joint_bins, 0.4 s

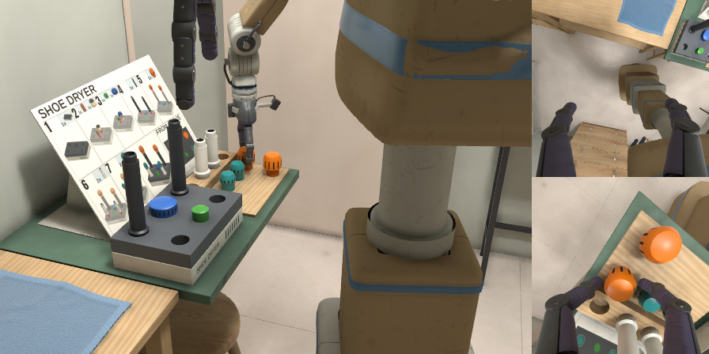R joints 55 50 -121 44 -30 19 -4, 300 -570 47, 0 0 -100, -27 96 0, 53, tips 0 -35 146, 0 34 146. L joints 129 36 -90 134 -84 38 -81, 266 221 502, 0 0 -100, 0 -100 0, 126, tips 0 75 146, 0 -74 147. Torso joints 661. Base. Camera 169 769 666, 5 -89 -45, -100 -6 -1

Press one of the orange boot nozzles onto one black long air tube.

128 128 128 128 128 128 128 52 128 132 128 128 125 128 128 128 128 128 128 128 128 255 128 128 128 128 128 128 128 128 128 128
